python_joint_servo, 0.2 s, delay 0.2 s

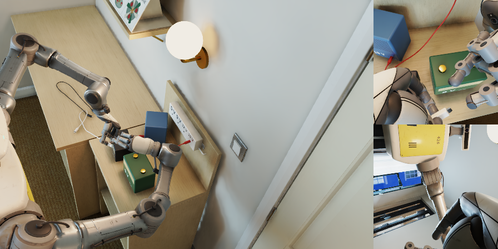R joints 63 13 -75 51 -10 92 35, 511 159 1016, -41 85 -33, -67 -4 74, 15, tips 15 29 134, 16 74 136, 7 47 80, -11 43 71. L joints 69 78 -82 111 -82 53 -120, 479 206 962, -49 -44 -76, -83 -3 56, 0, tips 19 -45 121, 19 -62 122, 7 -49 68, -11 -47 60. Torso joints 745. Base. Camera 124 -706 2153, 45 52 -73, 83 -54 13
right.servo_j([1.097, 0.230, -1.311, 0.886, -0.169, 1.598, 0.603])
right.gripper.move(0.015)
right.move_thumb(0.015, 0.029, 0.134)
right.move_index(0.016, 0.074, 0.136)
right.move_middle(0.007, 0.047, 0.080)
right.move_ring(-0.011, 0.043, 0.071)
left.servo_j([1.202, 1.356, -1.425, 1.938, -1.432, 0.921, -2.098])
left.gripper.move(0.000)
left.move_thumb(0.019, -0.045, 0.121)
left.move_index(0.019, -0.062, 0.122)
left.move_middle(0.007, -0.049, 0.068)
left.move_ring(-0.011, -0.047, 0.060)
torso.move(0.745)
base.move(0.000, 0.000, 0.000)

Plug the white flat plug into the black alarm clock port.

right.servo_j([1.103, 0.216, -1.319, 0.857, -0.172, 1.625, 0.586])
right.move_thumb(0.015, 0.029, 0.135)
right.move_index(0.017, 0.074, 0.135)
left.servo_j([1.147, 1.376, -1.391, 1.848, -1.164, 0.985, -2.152])
left.move_thumb(0.021, -0.063, 0.113)
left.move_index(0.022, -0.044, 0.113)
left.move_middle(0.007, -0.048, 0.068)
left.move_ring(-0.011, -0.046, 0.060)
torso.move(0.748)
